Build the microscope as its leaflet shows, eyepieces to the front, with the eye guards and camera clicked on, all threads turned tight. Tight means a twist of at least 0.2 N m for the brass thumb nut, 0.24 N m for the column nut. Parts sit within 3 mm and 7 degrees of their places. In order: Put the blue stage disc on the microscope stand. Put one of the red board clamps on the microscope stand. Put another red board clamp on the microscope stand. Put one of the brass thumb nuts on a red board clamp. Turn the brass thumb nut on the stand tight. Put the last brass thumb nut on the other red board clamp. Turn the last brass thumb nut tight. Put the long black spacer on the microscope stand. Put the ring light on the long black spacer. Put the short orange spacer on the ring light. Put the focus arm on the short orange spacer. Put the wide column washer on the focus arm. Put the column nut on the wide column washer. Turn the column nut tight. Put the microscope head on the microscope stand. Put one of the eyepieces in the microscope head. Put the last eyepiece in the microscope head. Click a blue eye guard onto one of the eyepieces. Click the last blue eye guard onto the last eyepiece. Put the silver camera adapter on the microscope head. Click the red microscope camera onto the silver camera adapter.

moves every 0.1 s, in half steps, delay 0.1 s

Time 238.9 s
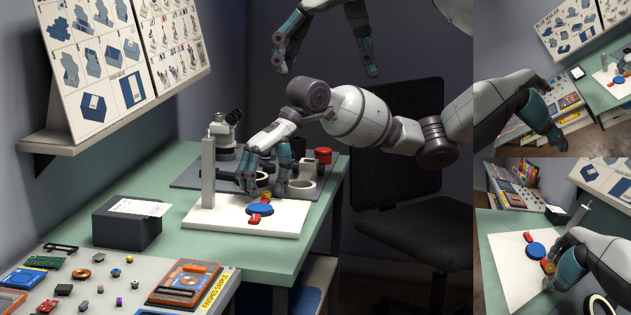C517 R516651685497599485410491457043t522524654i534590655m509587655e632642758 L538557567500600500598500478119t522514652i530370654m506370654e632552484

Ri500498500m500499500
Rt500502500i500498500
Rt500511498i499495499m500496498
Rt500499500i500499500m500501500
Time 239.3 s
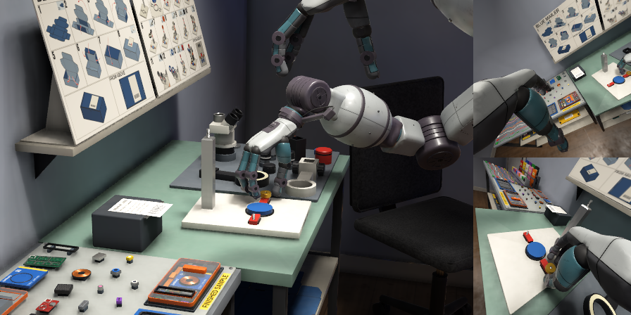C517 R516651685497599485410491457034t522530653i534585655m509584655e632642758 L538557567500600500598500478119t522514652i530370654m506370654e632552484

Rt500499500
hold
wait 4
R500502500
hold
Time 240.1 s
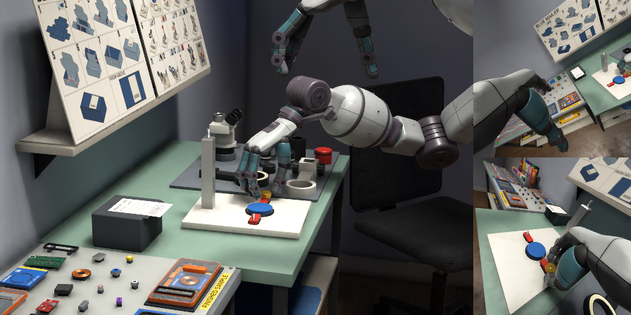C517 R516651685497599485410491457033t522531653i534585655m509585655e632642758 L538557567500600500598500478119t522514652i530370654m506370654e632552484

hold
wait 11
R500502500
hold
hold
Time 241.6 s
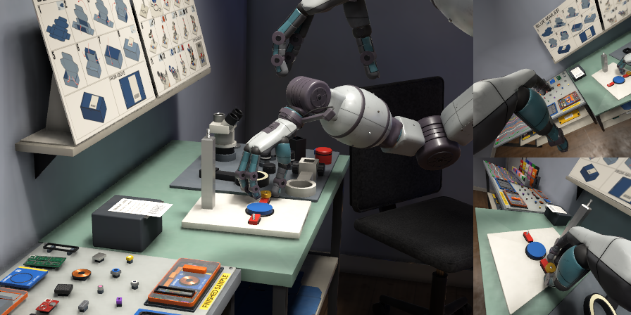C517 R516651685497599485410491457033t522531653i534585655m509585655e632642758 L538557567500600500598500478119t522514652i530370654m506370654e632552484

R501500498
hold
R503502500502500501500
hold
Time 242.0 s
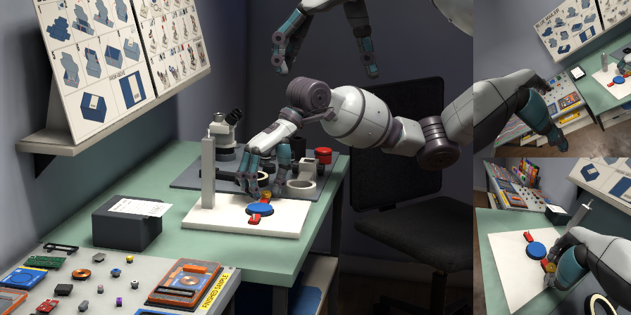C517 R517651685497599485410491457033t522531653i534585655m509585655e632642758 L538557567500600500598500478119t522514652i530370654m506370654e632552484

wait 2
Rt500501500i500497500m500497500
R499498502498500499500t500504500i500495500m500495500
Ri500494500m500495500
Rt500503501i500494500m500495500
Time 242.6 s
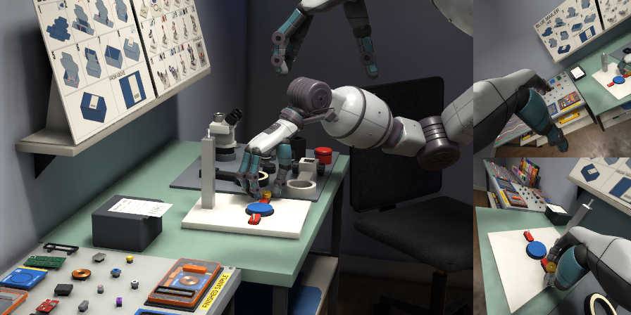C517 R517651685497599485410491457029t522532653i534582655m509582655e632642758 L538557567500600500598500478119t522514652i530370654m506370654e632552484

Rt500503501i500494500m500495500
Rt500504500i500494500m500495500
Rt500503500i500499500m500495500
Rt500501500m500495500
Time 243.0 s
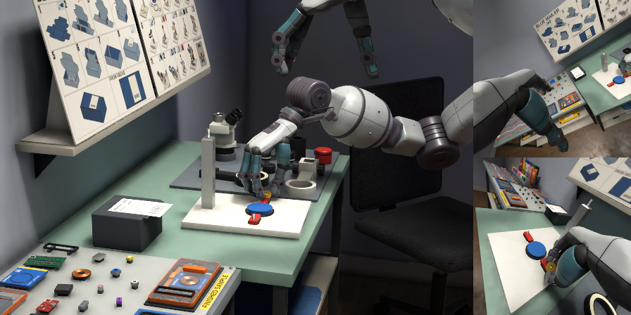C517 R517651685497599485410491457020t522536654i534576655m509576655e632642758 L538557567500600500598500478119t522514652i530370654m506370654e632552484

Rt500507498i499495498m500498498
Rt501519494i498488496m500493496
Rt502525492i498486496m499490495
hold
R500500500500502500500
R500498497500514500500
R500498497502528501500
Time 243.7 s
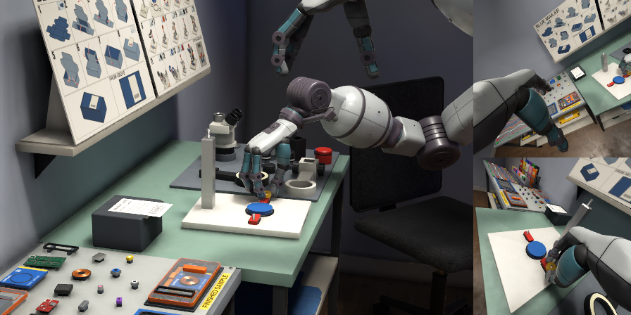C517 R517651685497599485410491458015t521538653i534574655m508573654e632642758 L538557567500600500598500478119t522514652i530370654m506370654e632552484

R501498496500536503500t504525492i497487495
R500498497499538502500t505528490i497486494m500490495
R500498497500538500500t507531489i497485494m500488494e504518474
R500498497500538500500t508532488i497484494m499486493
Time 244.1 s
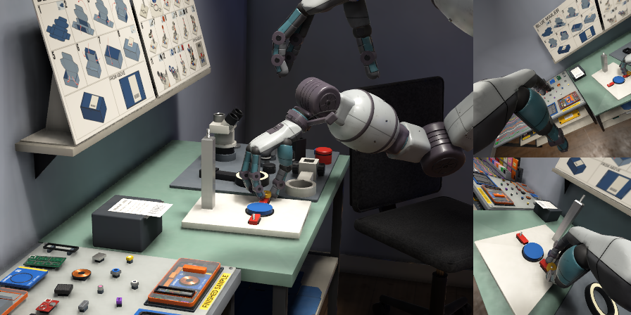C517 R517651684493599486403490478015t518538653i534573654m508574654e635646754 L538557567500600500598500478119t522514652i530370654m506370654e632552484

R500498497502536501500i496485495
R500498497502536501500t510532488m499485493
R498498499500538500500
R498498499500536500500
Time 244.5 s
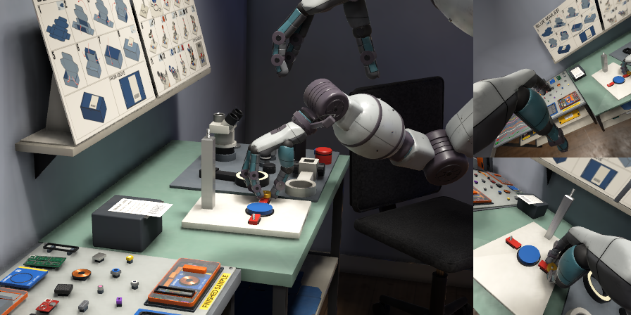C517 R517651684490599488400491503014t516539652i534572655m508574654e635650747 L538557567500600500598500478119t522514652i530370654m506370654e632552484

R498498499502528501500
R498498499502520501500t514532488i497485494
R498498499500516500500
R498498499500514500500
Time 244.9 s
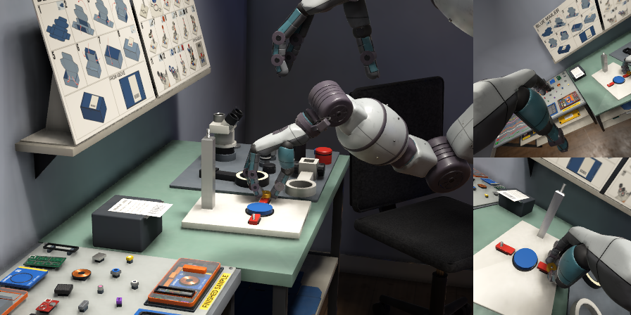C517 R517651684488599490403491522013t515539652i534572655m509573654e635652741 L538557567500600500598500478119t522514652i530370654m506370654e631552484

R497498498500512500500
R497498498502512501500t516532488i496484493
R498498499499514502500
R498498499499514502500
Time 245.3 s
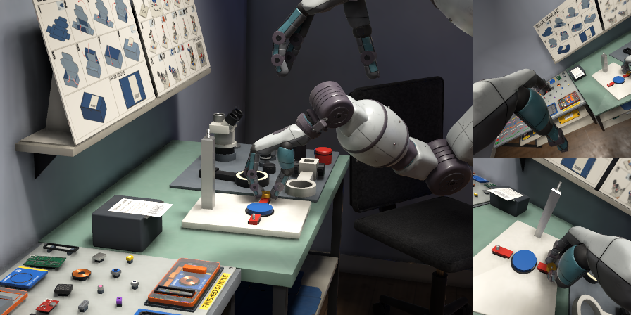C517 R517651684488599491405491530013t515539652i534572655m509573654e634653738 L538557567500600500598500478119t522514652i530370654m506370654e632552484

R497496498500514500500
R497496498502514501500
R497498498500514500500t517532488e493498490
R497498498499512502500
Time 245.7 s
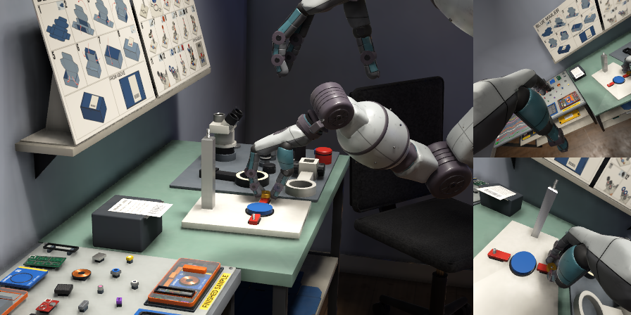C517 R517651684487599493408491539013t516539652i534572655m509573654e633654735 L538557567500600500598500478119t522514652i530370654m506370654e632552484

R497496498500512500500
R497498498500514500500t518533487e489496495
R497498498500514500500
R497498498500514503500e486492502
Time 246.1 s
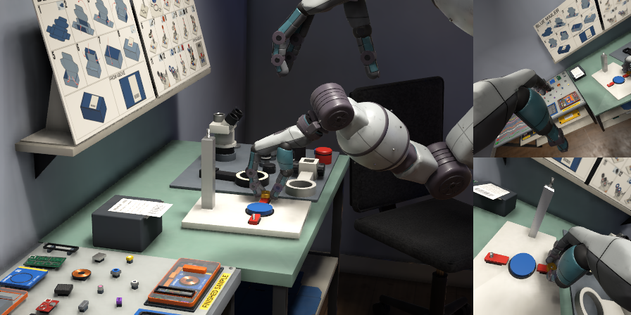C517 R517651684487599493412491546014t518539653i534573655m509573654e632654734 L538557567500600500598500478119t522514652i530370654m506370654e632552484

R497498498500514503500
R497498498499514502500e486492499
R497498498500514500500
R496498499500514500500
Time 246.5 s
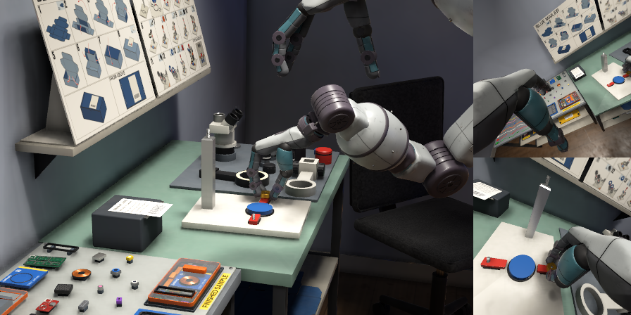C517 R517651684485599495416490553014t519539653i534573655m509573654e630653734 L538557567500600500598500478119t522514652i530370654m506370654e632552484

R500500500500500500500
hold
hold
hold
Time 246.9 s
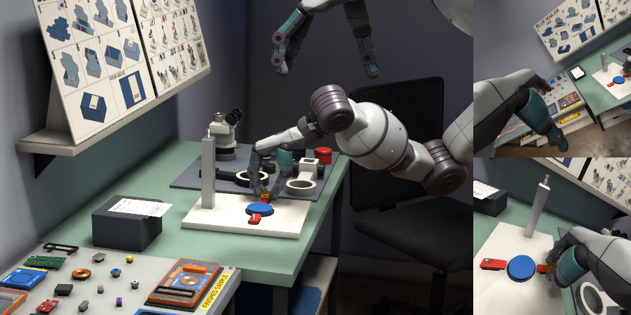C517 R517651684486599495416491554014t520539653i534574655m509573654e630652734 L538557567500600500598500478119t522514652i530370654m506370654e631552484

hold
Rt514528490i497484494m499488494
R498498499t506512497i499493498m500495498
R498496499t500499500i500501500m501500500
R498492499m501500500
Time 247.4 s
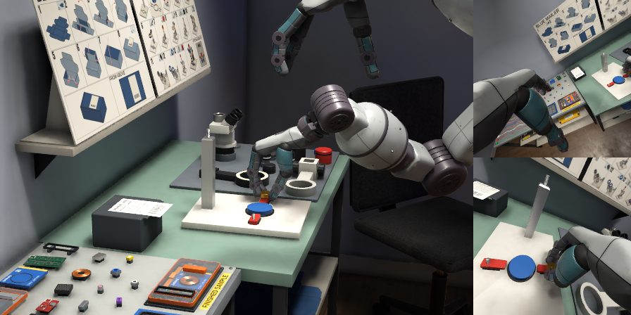C517 R517651684486599495416491554015t525538653i534574655m509574654e630652734 L538557567500600500598500478119t522514652i530370654m506370654e632552484

R500484500i499501500m500500499
R500474500t498500499i500501499m500500499
R500462500t499499499i500502500m499501499e479486505
R500456500t500495500i500507500m500506500e473476517
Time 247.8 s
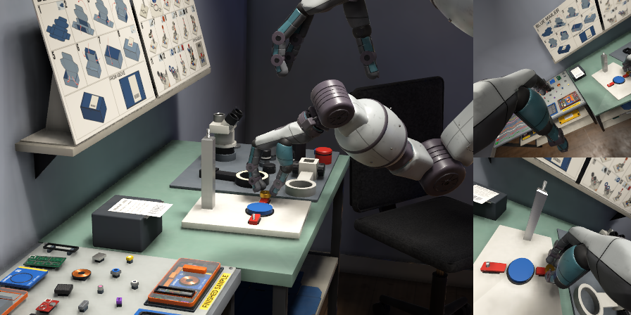C517 R517648684485599495417490555018t521537653i534575654m509575654e629652734 L538557567500600500598500478119t522514652i530370654m506370654e632552484

R500470500t500493500i500510500m500510500e480478518
Rt501495501m500508501e491490509
Rm500505501
R500500500
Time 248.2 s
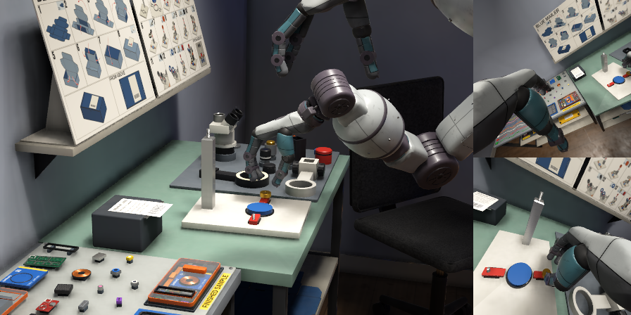C517 R517643684485599495417490555034t521530653i534585654m509585654e625648736 L538557567500600500598499478119t522514652i530370654m506370654e632552484

hold
hold
Rt500499500i499502501m500499499
Rt500490502i498513503m499489493
Rt500475502i496528502m498474473
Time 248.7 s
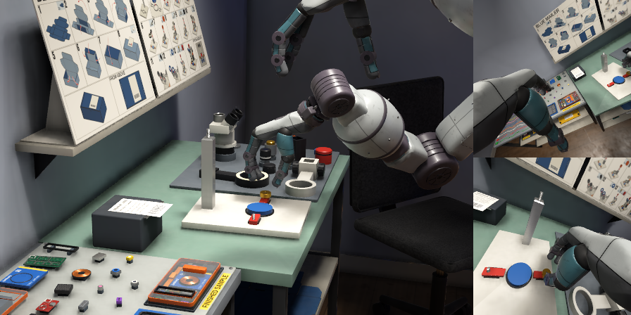C517 R517642684485599495417490555036t521529654i534588655m509584654e625648736 L538557567500600500598500478119t522514652i530370654m506370654e632552484

Rt500464499i492534498m499473455
Rt501468497i493529496m502486454
Rt500480496i492516496m502495469
Rt500492498m500499487
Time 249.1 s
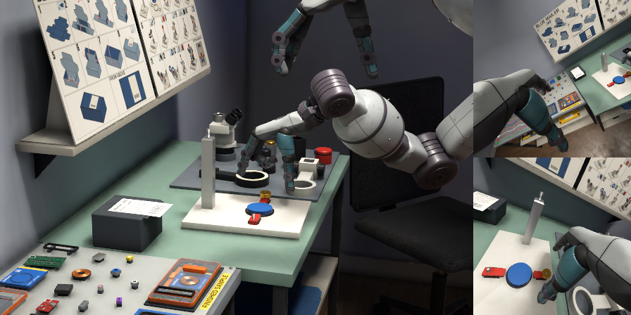C517 R517642684485599495417490555080t522490653i525627654m508556602e625648736 L538557567500600500598500478119t522514652i530370654m506370654e632552484

Rm500498494
hold
R495494511500498500500t500508501i500497501
R485484531t500511501i500493502
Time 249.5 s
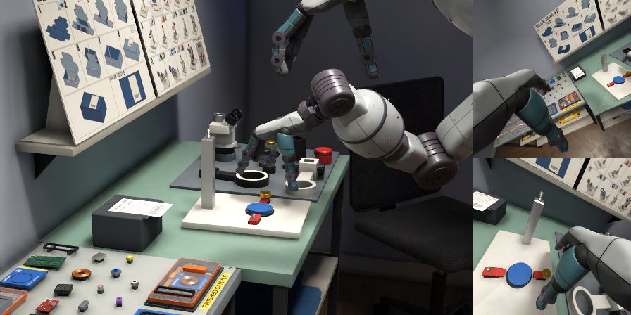C517 R517642684485599495417491555085t521487652i521630653m508554593e625648736 L538557567500600500598500478119t522514652i530370654m506370654e632552484

R472480556501496498500t500511501i500491502
R461482578501494496500t500509500i500490501
R451490595502490494500t500510500i500490500
R443496610502488494500t500510500i500490500e493464561
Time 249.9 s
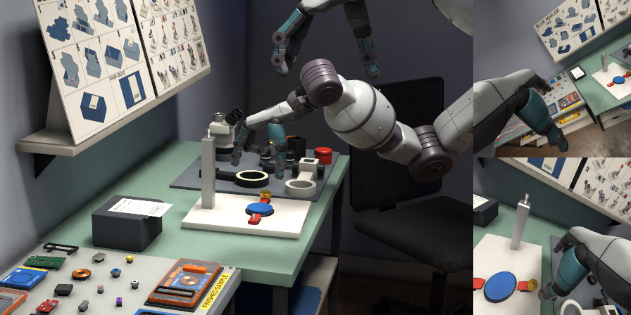C517 R511639696488599495415492552064t522501653i522617655m508554593e623645741 L538557567500600500598500478119t522514652i530370654m506370654e632552484

R438500620502486494500t500511500i500490500e494458567
R437502625502486494500t500511500i500490500e492456563
R436504624504484495500t500511500i500490500
R436508624505484494500t500510500i500490500
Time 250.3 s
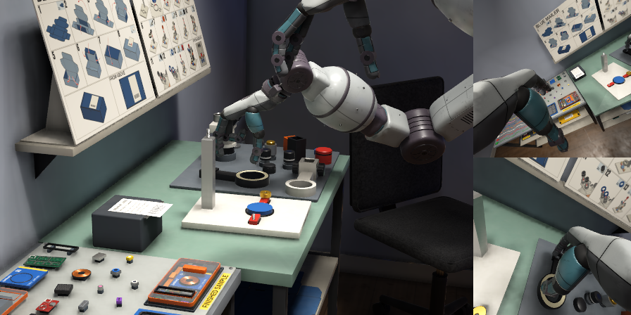C517 R499639721494600496410496543044t522515653i522604655m508554593e621637753 L538557567500600500598500478119t522514652i530370654m506370654e632552484

R437512622505486494500t500509500i500490500
R438514620504488495500t500509500i501489500
R443518610504488498500t500498500i500498500
R451520595503490500500t501507499i501491499m500500499
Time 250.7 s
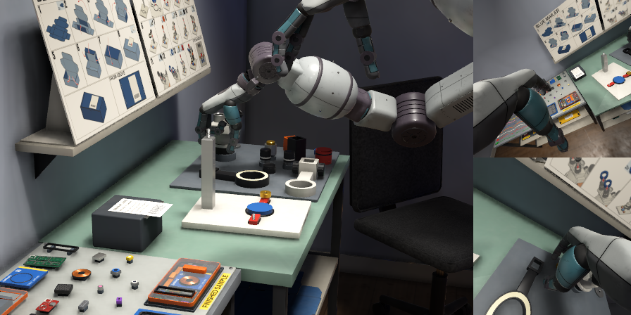C517 R486641745499600498406500534026t522526653i522591655m508554593e617627761 L537557567500600500598500478119t522514652i530370654m506370654e632552484

R463526575503494500500t500499500i500497500m500501500
R474532553t500503500i500496500
R485532528t500501500i500497500
R495518511t501515497i502484496m500500498
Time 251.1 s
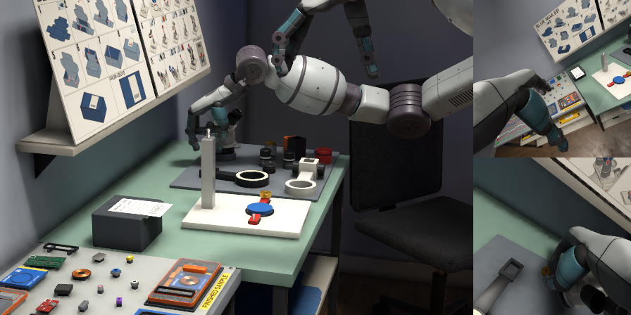C517 R479647759500600499405501530024t522527653i523588655m508554592e614622764 L538557567500600500598500478119t522514652i530370654m506370654e631552484

Rt499500500i500499500m500500501
Rt499499500i499502500m500500501
Rt499495502i498508502
R501510498t500499501i499504501
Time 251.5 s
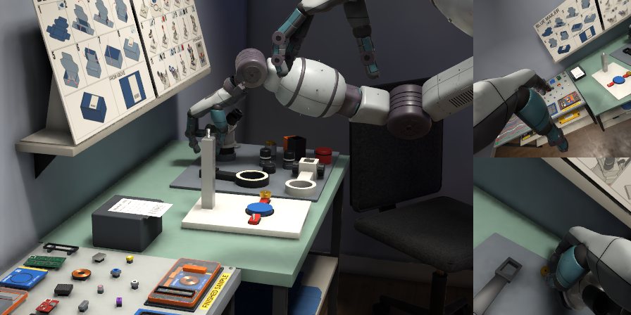C517 R479648760500600500405500530018t521530653i523583654m508555593e615623764 L538557567500600500598500478119t522514652i530370654m506370654e631552484

R501526498500498500500
R502538497e509508501
R501536498
R500524500
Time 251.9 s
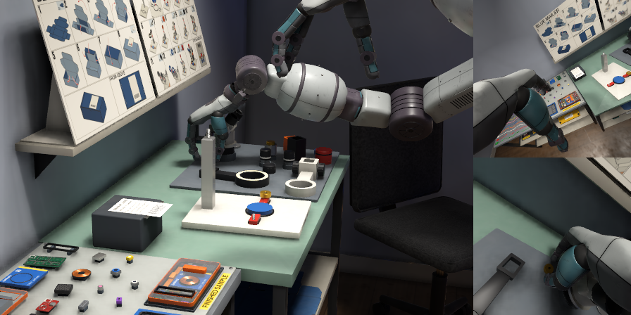C517 R479653759500600500404500529020t521530653i522586655m508555593e616624764 L537557567500600500598500478119t522514652i530370654m506370654e631552484

hold
hold
hold
Rt500505500i501495500
Rt500507500i501494500
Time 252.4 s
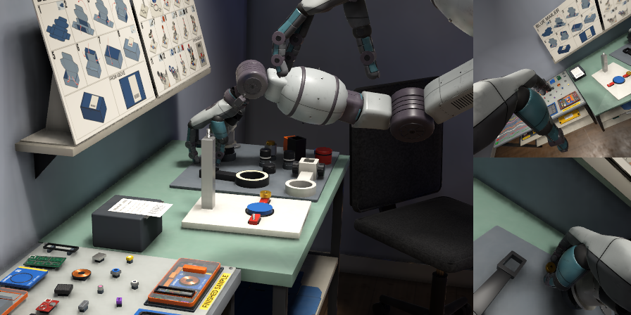C517 R479655759500600500404500529020t521530653i522586655m508555593e616625763 L538557567500600500598500478119t522514652i530370654m506370654e632552484

Ri501493500
Rt500505500i501493500
Rt500505500i501493500
Rt500503499i500496499
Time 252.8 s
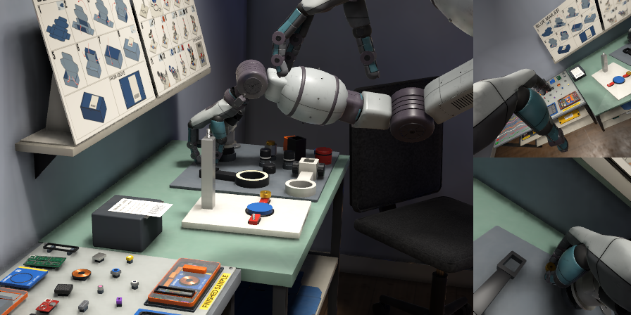C517 R479655759500600500404500529010t521536654i524579656m508555593e616625763 L538557567500600500598500478119t522514652i530370654m506370654e632552484

Rt501506498i501494498m500500497
Rt501508497i501493497m500499496
R500502500t501509498i501492498m500500496
Rm500500496
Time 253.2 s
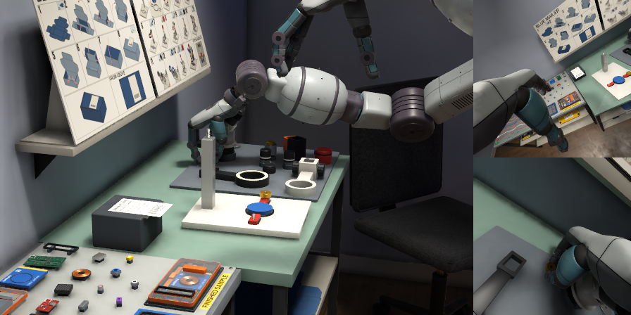C517 R479655759500600500404500529009t521537653i524578655m508554590e616625763 L538557567500600500598500478119t522514652i530370654m506370654e632552484

Rm500500496
hold
Ri501492498m500500496
hold
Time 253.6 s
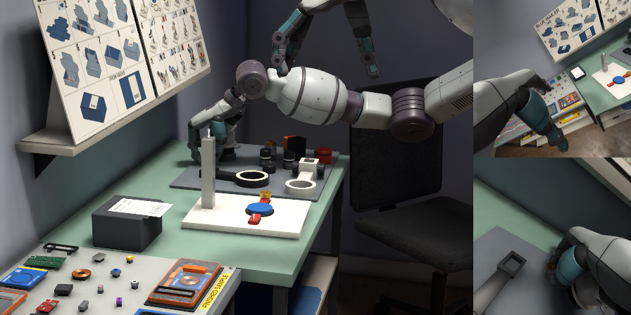C517 R479655759499600500404500529009t521537653i524578655m508554586e616625763 L538557567500600500598500478119t522514652i530370654m506370654e632552484

R500498500m500500496
R504488498
R509472494t502508498m500501497
R522458479500498500500
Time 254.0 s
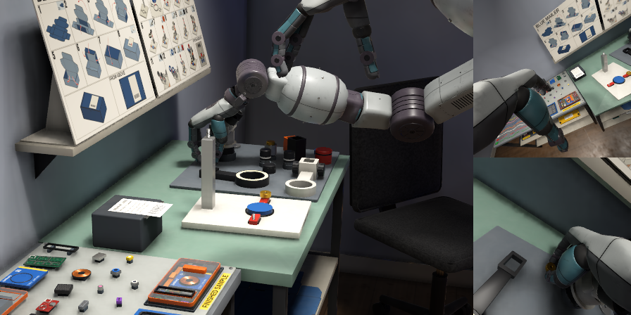C517 R480654759500600500404500529009t521537653i524578655m508555581e616625764 L537557567500600500598499478119t522514652i530370654m506370654e632552484

R536452457500496500500
R546456430500494500500
R549460407500492500500
R550466386501490498500
